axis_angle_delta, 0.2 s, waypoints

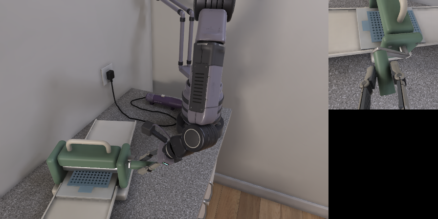R 332 269 165, 50 -50 -71, -40 -86 32, 23. Camera 446 690 617, -32 -78 -54, -93 37 0

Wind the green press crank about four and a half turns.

position: -0.6 -1.2 1.8; rotation: -0.97 -0.20 -0.14 0.3; gripper: 1.8
